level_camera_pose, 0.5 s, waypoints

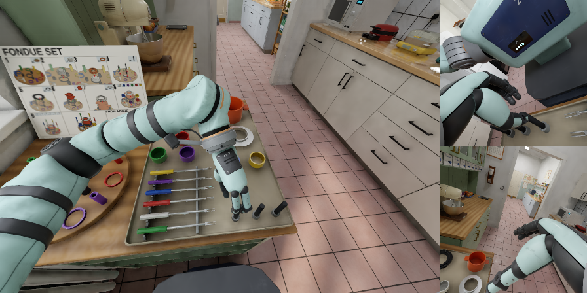R 190 -71 221, -45 84 31, 23 -22 95, 81, tips 13 -10 103, 18 89 104, 3 90 105. L 31 303 112, 9 98 -18, -51 20 83, 23, tips 13 -21 104, 20 -57 105, 5 -57 105. Base. Head -6 36. Camera 426, 2 76 65, 100 -2 0
R547482305455584531523478595081t500500500i500500500m500500500 L508576278509598482449520583023t500500500i500500500m500500500 B500500500 E500500

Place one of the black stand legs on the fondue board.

R547482305455584531523477595081 L513580277510598481455521587023i501499500m500501500
